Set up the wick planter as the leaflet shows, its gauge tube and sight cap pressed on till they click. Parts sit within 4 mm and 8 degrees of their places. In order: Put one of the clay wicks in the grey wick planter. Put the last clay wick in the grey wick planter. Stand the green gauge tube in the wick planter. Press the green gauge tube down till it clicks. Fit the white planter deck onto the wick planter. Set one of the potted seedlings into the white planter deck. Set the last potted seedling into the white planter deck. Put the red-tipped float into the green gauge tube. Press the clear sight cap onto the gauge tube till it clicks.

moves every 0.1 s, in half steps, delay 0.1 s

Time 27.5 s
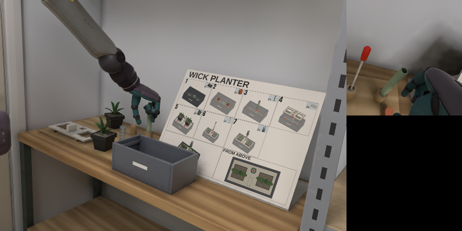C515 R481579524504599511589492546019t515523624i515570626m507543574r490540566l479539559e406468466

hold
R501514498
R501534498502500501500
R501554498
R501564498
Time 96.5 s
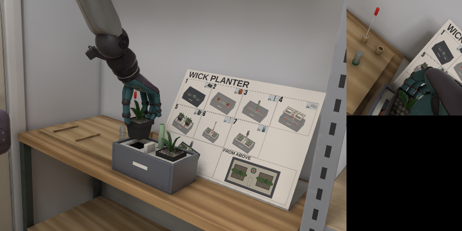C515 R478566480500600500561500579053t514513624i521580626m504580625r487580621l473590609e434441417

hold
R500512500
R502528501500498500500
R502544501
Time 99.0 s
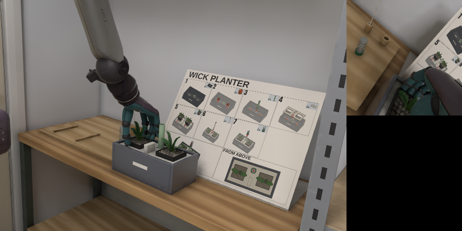C515 R478580480500600500560500580053t515512624i521580625m504580625r488580622l473590609e442449426

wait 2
Rt500509499i500496499m500497499r500499500
Rt500502500i500499500m500499500r500499500
Rt500498500i500502500m500502500r500502500l500502499
Rt500496500i500504500m500504500r500504500l500504499
Rt500496500i500505500m500505500r500505500
Rr500505500l500501500
Rl500497501
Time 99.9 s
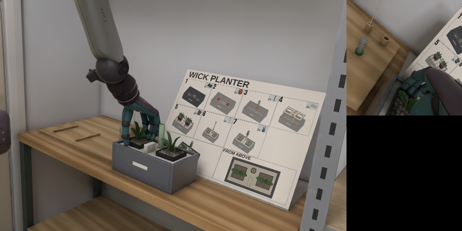C515 R478580480500600500560500580063t515508624i521585625m504585625r488585622l473593608e442449426

Rm500501500l500496501
Rl499499500
Rl499503499
Rl499504499
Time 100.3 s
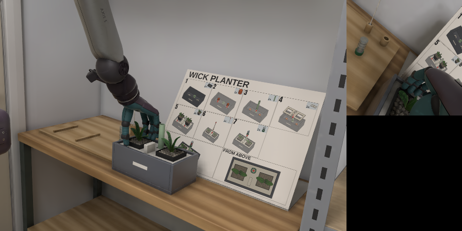C515 R478580480500600500560500580064t515507624i521586625m504586625r488587622l473587610e442449426

Rl499504499
R498490499
R498470499l500500499
R498444504503500499500l500499500
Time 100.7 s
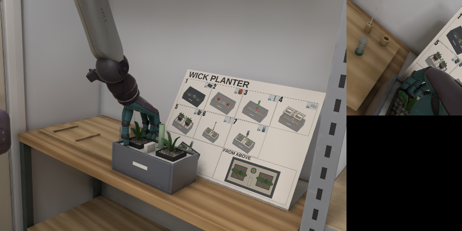C515 R478579480500600500560500580064t515507624i521586625m504586625r488587622l472590609e441448425

R498420519503502497500l500499500
R493414545503504497500
R485428581503504495500
R480448610503504495500
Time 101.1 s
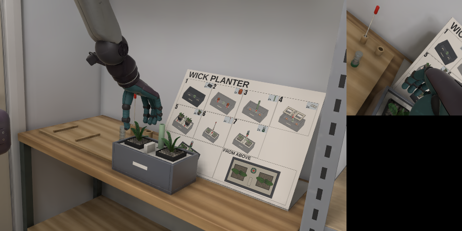C515 R478566486502600502562497579064t515507624i521586625m504586625r488587622l472589609e432442423

R478462624503504493500
R478466629503506493500
R478466629505506494500
R478468629505506494500
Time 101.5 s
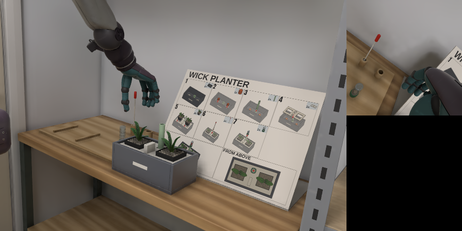C515 R474560508505600503564494577064t515507624i521586625m504586625r488587622l472589609e419444438

R478468629505506494500
R479468627503506493500
R478468624503506493500
R480470616503504493500
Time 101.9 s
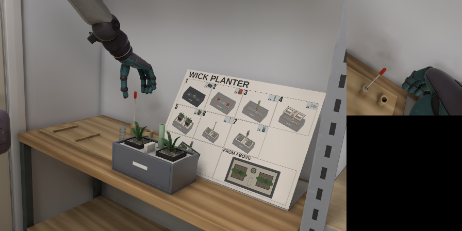C515 R471555530509599505566490574064t515507624i521586625m504586625r488587622l472589609e407451451

R483474600505504494500
R488480574
R493488543
R499494517
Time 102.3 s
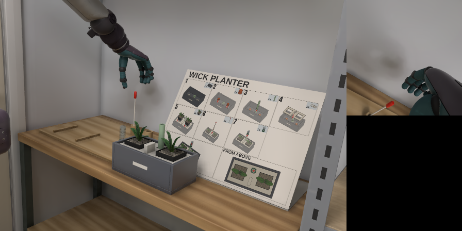C515 R469552544511599507567487573064t515507624i521586625m504586625r488587622l472589609e401457458

hold
hold
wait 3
R504500495
hold
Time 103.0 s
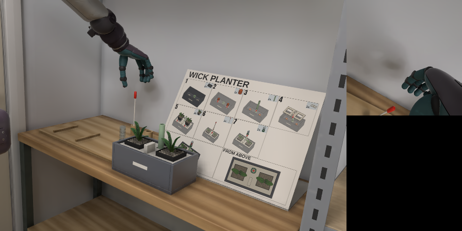C515 R469552545512599507567487573064t515507624i521586625m504586625r488587622l472589609e401458459

hold
hold
hold
R501522498t500510500i500490500m500491500r499491500l500489500
R500544500499500497500t500512500i500488500m500488500r499488500l500487500
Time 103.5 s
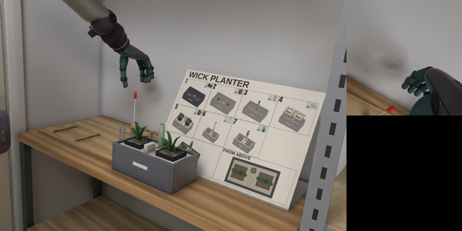C515 R469552545512599507567487573063t515507624i521585625m504586625r488586622l472588609e401458459

R500558500t500512500i500488500m500488500r500488500l500489500
R500552500t500510500i500489500m500488500r500488500l500494500
R499532497t500509500i500495500m500495500r500495500l500495500
Rt500503500i500495500m500495500r500495500l500495500
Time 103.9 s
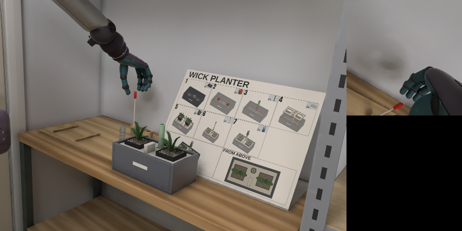C515 R469561545513599506567487573032t515522624i521569625m504569625r487570622l472574609e401463463

Rt500503500
R502500496t500502500
hold
hold
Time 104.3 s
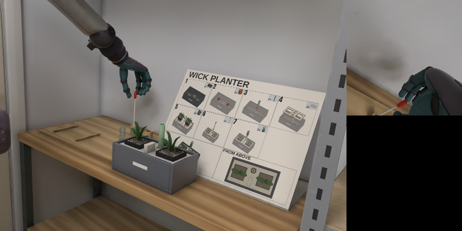C515 R469562545513599507567487573025t515527625i521566625m504566625r487567622l472570609e400463463

Rt500505500i500495500m500495500r500494500l501495500
R501498498
Rt500505500i500495500m500495500r500494500l500495500
Rt500505500i500495500m500495500r500494500l500495500
Rt500505500i501495500m500495500r500494500l500495500
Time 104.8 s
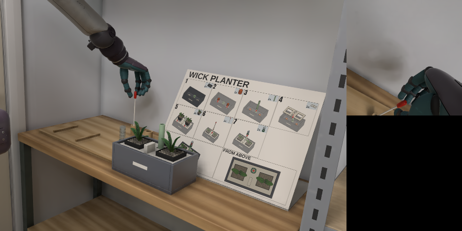C515 R469562545513599507567486573014t515532625i521561626m504561625r487560622l472564609e401463463

Rt500505500i500494500m500495500r500494500l500495500
Rt500505500i500494500m500495500r500494500l500495500
Rt500505500i500494500m500495500l500495500
Rt500502499i500498499m500499499r500495499l500493500
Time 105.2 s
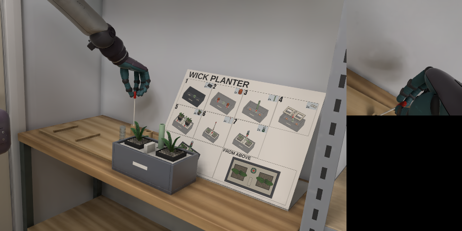C515 R469562545513599507567486573003t515537625i521554626m504555626r487553622l472557609e401463463

Rt500506498i500497498m500499499
Rt501510496i500496497m500498498
Rt501512496i499495498
R501486498t501510496m501496498
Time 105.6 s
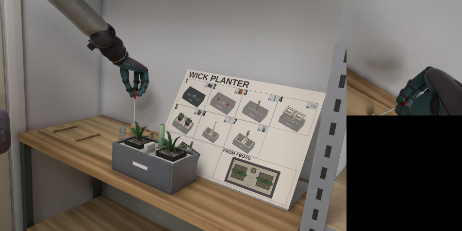C515 R469562545513599507567487573000t516539624i521552625m504555625r487549621l472551609e401463463

R501466498500502500500m501495498l500499500
R504442486t500508497i500495498
R511424467500504500500
R522422438500506500500
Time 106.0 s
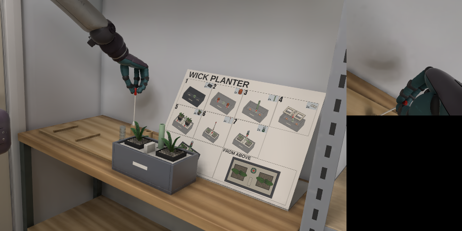C515 R469556545513599506567486573000t516540624i521552625m504555625r487549621l472550609e400459460

R533434409500508500500
R540448389500508500500
R544456380499508502500
R545456378499508502500
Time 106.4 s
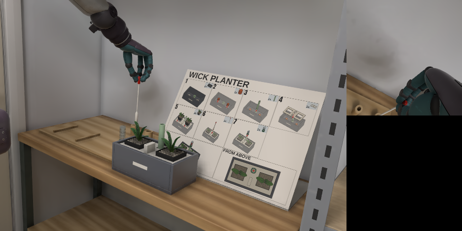C515 R474545530513599506570486570000t516540624i521552625m504555625r487549621l472550609e401448449

R545458378499508502500
R543456379500508500500
R543458377500508500500
R543458377500508500500
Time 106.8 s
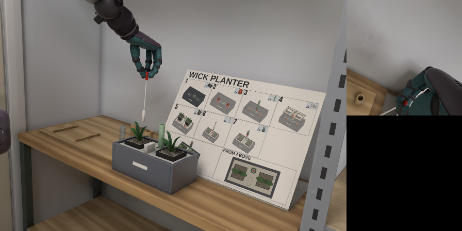C515 R482538510513599506574486566000t516540624i521552625m504555625r487549621l472550609e404439434

R545458378500508500500
R544458380500508500500
R543458383500508500500
R538462392
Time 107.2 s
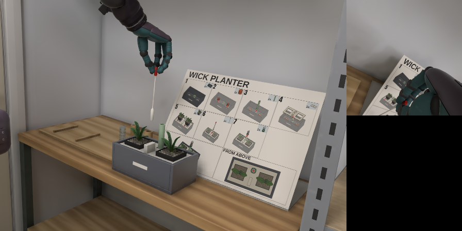C515 R489532490514599505577486563000t516540624i521552625m504555625r487549621l472550609e407434419

R531468409500506500500
R522476433
R513486462m500494497
hold
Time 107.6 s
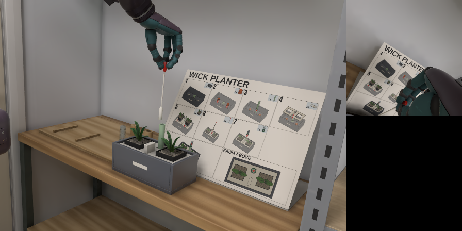C515 R494526476514599505579486560000t516540624i521552625m504555625r487549621l472550609e407432410

hold
Rt501509497m501497499
hold
hold
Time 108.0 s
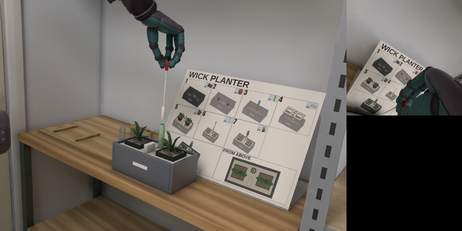C515 R495526475514599505579486560000t516540623i521552625m504555625r487549621l472550609e407432410

hold
R498498499
R496498498
hold
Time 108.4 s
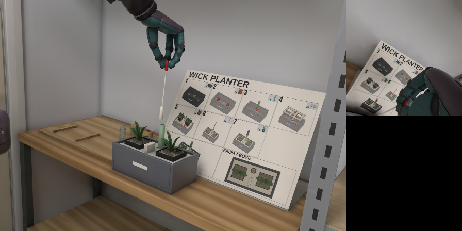C515 R494526475514599505579486560000t516540623i521552625m504555626r487549621l472550609e407432410

hold
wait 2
R502502496
R505504498
R508508497
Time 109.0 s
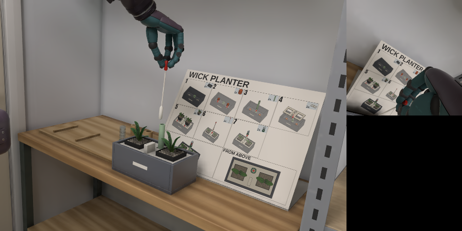C515 R494526475514599505579486560000t516540623i521552625m504555626r487549621l472550609e407432410

R510508498
R508510497
R503512497
R501514498
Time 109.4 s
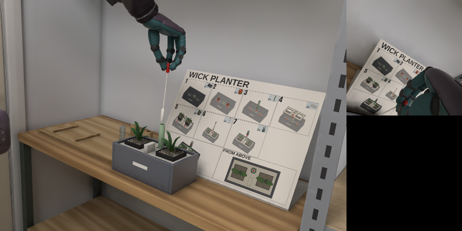C515 R496528474514599505579486560000t516540623i521552625m504555626r487549621l472550609e409432411

R499514497
R499514497
R499514497
R499514497
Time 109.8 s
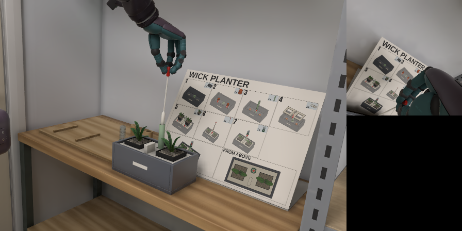C515 R496531474513599505579486560000t516540623i521552625m504555626r487549621l472550609e410432412

R499514497
R499512497
R499508497
R501504498
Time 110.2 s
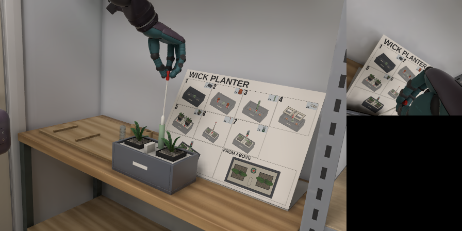C515 R496533474514599505579486560000t516540623i521552625m504555626r487549621l472550609e411433413

hold
Rm500495498
hold
hold
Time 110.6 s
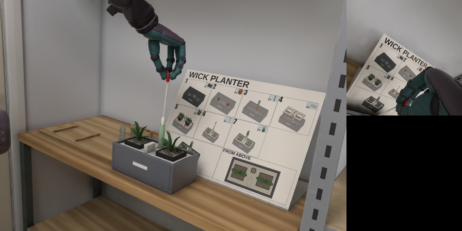C515 R496533475514599505579486560000t516540623i521552625m504555626r487549621l472550609e411433413

R498526499
R498554499
R498584499
R499594497
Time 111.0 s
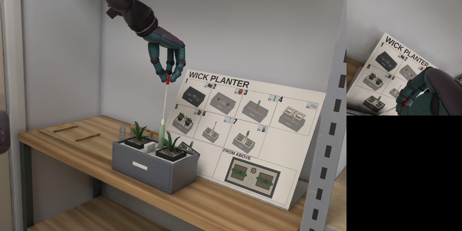C515 R496539475513599505579486560000t516540623i521552625m504555626r487549621l472550609e415434415

R499596497
R496594498
R498578499
R498560499
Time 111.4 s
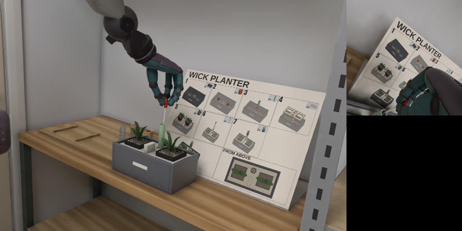C515 R496555475513599505579486560000t516540623i521552625m504555626r487549621l472550609e426439421

R499534497
R497516497
hold
hold
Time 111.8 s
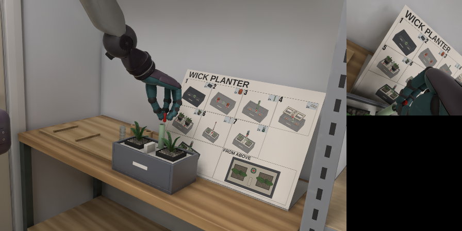C515 R496561475514599505579486560000t516540623i521552625m504555626r487549621l472550609e429441423

hold
Rm501497498
Rt500501499i500503500m500503499r500507501l499507501
Rt499488501i500513501m500512500r500514501l498517501
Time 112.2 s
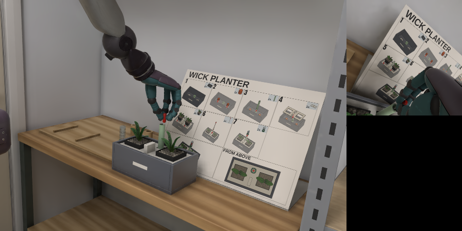C515 R496561475514599505579486560000t516540623i521552625m504556625r487550621l472552610e429441423

Rt499478501i500517501m500515500r499524501l500524500
Rt499479501i500520500m500515500r500518500l501517499
Rt500488500i500513500m500510500r501510499l501509499
Rr501506499l501505499
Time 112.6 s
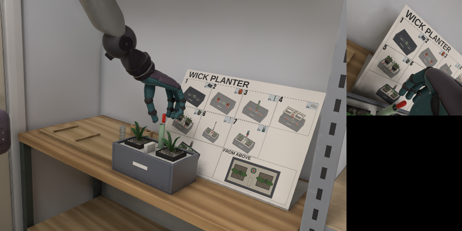C515 R496561475514599505579486560040t515519624i521574625m504574625r487573622l472575610e429441423

hold
hold
hold
Rl500501500
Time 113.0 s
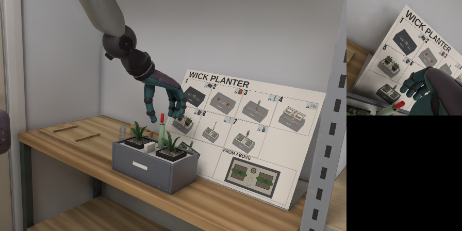C515 R496561475514599505579486560043t515518624i521576625m504576625r488577621l472578609e429441423

hold
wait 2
R501496498
R501482498
R501466498
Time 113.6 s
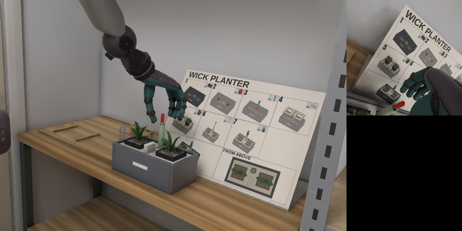C515 R496560475514599505579486560043t515518624i521576625m504576625r488577621l472579609e429440423

R499452497
R499450497
R499462497
hold
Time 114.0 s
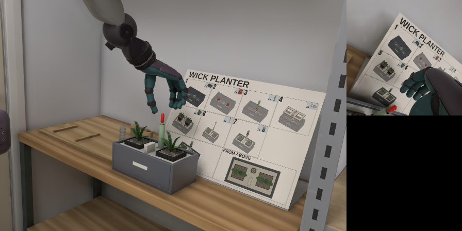C515 R496553475514599505579486560043t515518624i521576625m504576625r488577621l472579609e424437420

hold
hold
hold
Rt500497501i500505501m500502500r500499500
Rt500488502i501514502m501510502r500487496l501493500
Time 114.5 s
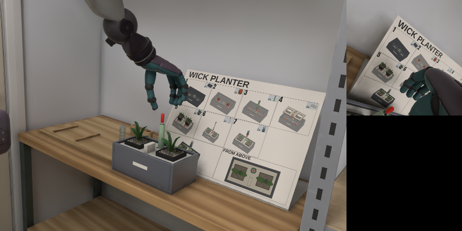C515 R496552475514599505579486560045t515517625i521577626m504576625r488577621l472579609e423437419

Rt500478500i501520500m502520501r501468476l505473491
Rt500476498i502523498m502525500r502466456l507463473
Rt500483497m502520498r500481454l505470458
Rt500491498i501508498r501495475l501489464
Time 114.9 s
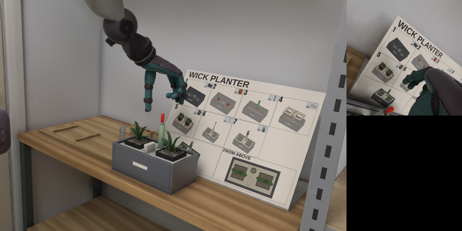C515 R496552475514599505579486560096t515491624i523604625m506603626r489539578l479540581e423437419

Rl500499479
Rm500501500r501500498l500501493
R497502503t500505501i500493501m500493500r500501496l501501497
R481512522499500502500t500512501i500484501m500487500
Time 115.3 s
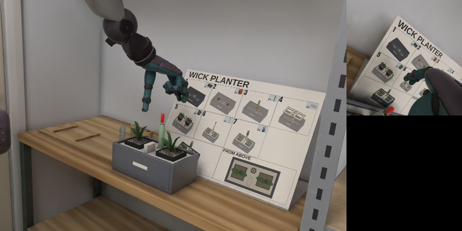C515 R496552475514599505579486560096t515489623i523603625m506605625r490540568l479539560e423437420

R463526547t500514501i500485501m500488500
R444540573498500504500t500513500i500488500m500488500
R434548591498500504500t500512500i500488500m500488500
R428554599497500505500t500513500i500489500m500488500
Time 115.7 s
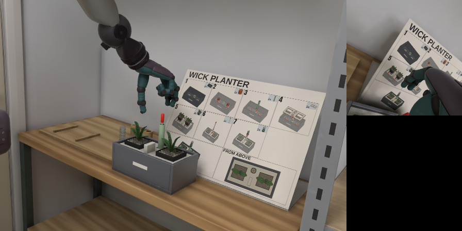C515 R488558485512599504579488560065t515506624i523584625m506587625r490540566l479539559e419440431

R425556602497500505500t500512500i500488500m500488500
R425556602499500506500t500511500i500495500m500488500
R425554602t500508500i500495500m500495500
R428554599500500504500t500502500i500497500m500495500
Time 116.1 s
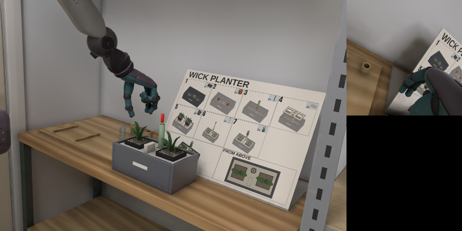C515 R476567503508600503579492560039t515520624i523574626m506573625r490540566l479539559e408449449

R430552595498500504500t500499500i500499500m500499500
R437546584498500504500t500503499i500498499m500497499r500500499
R449536567498500504500t500502500i500499500m500499500
R468522540t500503500i500498500m500498500
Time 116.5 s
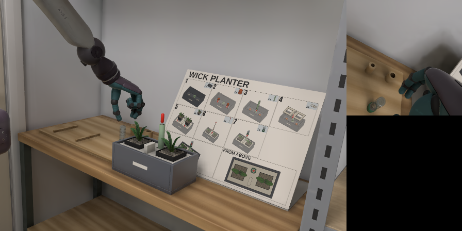C515 R465576518506600502579494560034t515522624i523571625m506571625r490540566l479539559e394460461

Rt501507499i500496500m500497500r500500497l500500498
Rt500500501i501500500m500501500r501500500l500499500
Rt500498500i500502500m500501500r500500501
Ri500502500l500500501
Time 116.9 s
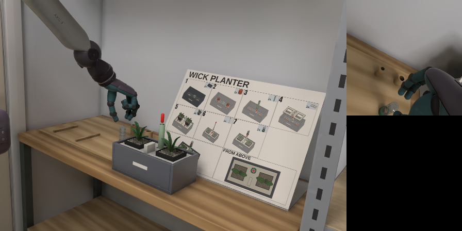C515 R463577520505600502580495560032t515524624i524570625m506571625r490540565l479539559e392463463

R501500498
R503512499
R504534500
R504552500502498501500
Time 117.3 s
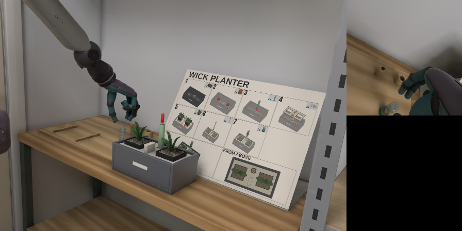C515 R463579520505600502580495560033t515523624i524571625m506571625r490540566l478539559e393464464

R503556499
R503542497
R501524498
R499508497
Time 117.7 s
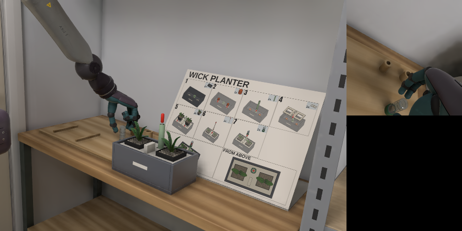C515 R463587521505600502579495561033t515523624i524571625m506571625r490540566l478539559e398467467

hold
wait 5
R503498497
hold
hold
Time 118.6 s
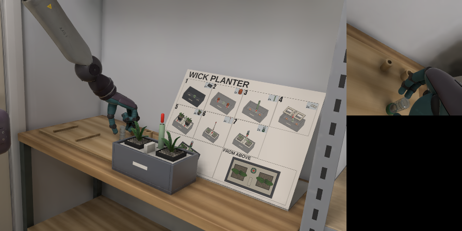C515 R463587520505600503579495561033t515523624i524571625m506571625r490540566l478539559e398467467

hold
Rt500505500i500496500m500496500
hold
Ri500496500m500496500
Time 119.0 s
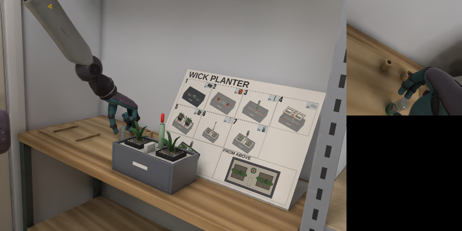C515 R463587520505600503579495561027t515526624i524568625m506568625r490540566l478539559e398467467

Rt500503500i500496500m500496500
Rt500503500i500496500m500496500
Rt500503500i500496500m500496500
Rt500503500i500495500m500496500
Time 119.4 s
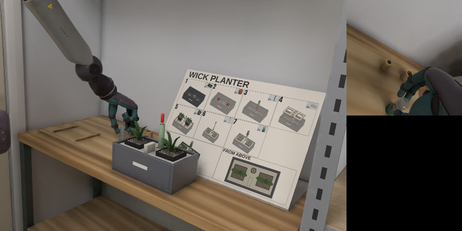C515 R463587520505600503579495561019t515530624i524563625m506563625r490540566l478539559e398467467

Rt500503500i500495500m500496500
Rt500503500i500495500m500495500
Rt500499500m500500501
Rt500507498i499497499m500498499r500500499
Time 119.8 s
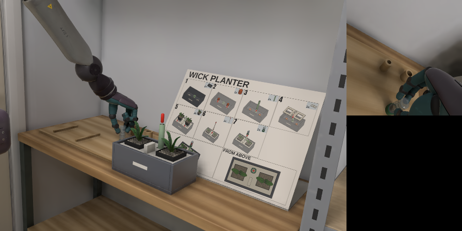C515 R463587521505600503579494561014t515530625i524558626m506560626r490540566l478539559e398467467

Rt501515496i499495498m500495497r500500497l501500497
R501496498t502521493i498492497m499492496
R501478498m499492496r500500497
R503456495i498490496m499490496r500500497l501501498
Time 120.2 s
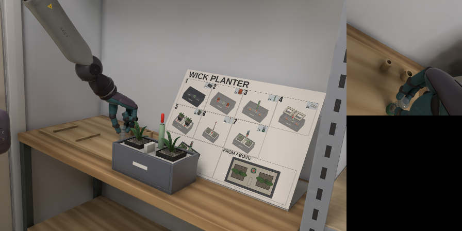C515 R463586521505600502579495561011t515533624i523559626m506559625r490540563l479539557e398467466

R510430483i498489496l501501498
R519416467r500500497l500500498
R538416445l500500498
R552424425r500501497l500500498
